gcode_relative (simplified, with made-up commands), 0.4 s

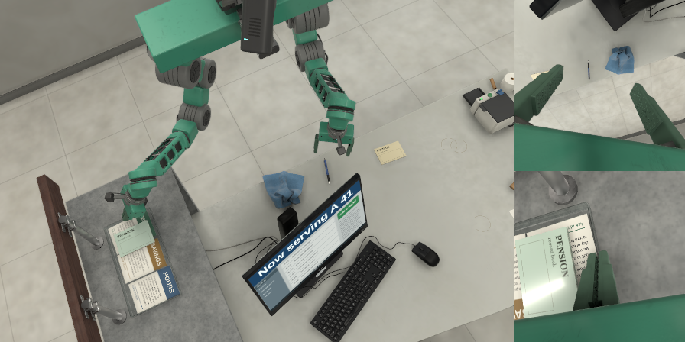R 267 -625 510, 0 -58 -81, -100 0 0, 2. L 366 141 519, 2 -9 -100, -54 -84 7, 104. Base. Camera 1012 -277 1963, -43 9 -90, 41 91 -11

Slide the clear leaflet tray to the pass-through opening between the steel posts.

T1 G91 G1 X-0.6 Y0.1 Z-0.1 A0.1 B0.6 C-0.1 S17.1
